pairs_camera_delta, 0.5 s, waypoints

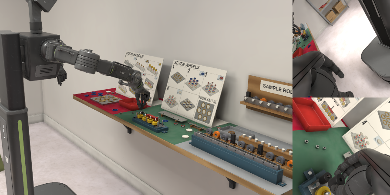R -28 40 1909, -1 97 26, 54 -21 81, 15, tips 13 26 105, 20 53 105, 5 53 105, -9 34 48, -18 34 43. L -590 -95 2447, -1 96 27, -47 -24 85, 18, tips 13 -18 104, 13 -61 106, 6 -37 62, -8 -34 55, -18 -33 50. Base. Camera 640, 1 -96 -27

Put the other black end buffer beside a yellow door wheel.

R: position x=+88 y=+31 z=-92 rotation rx=+0.3 ry=-6.9 rz=-2.1 grip=-14 thumb thumb_x=+1 thumb_y=+9 thumb_z=-2 index index_x=-1 index_y=-5 index_z=-1 middle middle_x=+0 middle_y=-5 middle_z=-2 ring ring_x=+0 ring_y=+0 ring_z=+0 little little_x=+0 little_y=+0 little_z=+0 | L: position x=+0 y=+0 z=+0 rotation rx=-0.1 ry=-0.1 rz=+0.3 grip=+1 thumb thumb_x=+0 thumb_y=+0 thumb_z=+0 index index_x=+0 index_y=+0 index_z=+0 middle middle_x=+0 middle_y=+0 middle_z=+0 ring ring_x=+0 ring_y=+0 ring_z=-1 little little_x=+0 little_y=+0 little_z=+0 | base forward=+0 left=+0 turn_left=+0.0
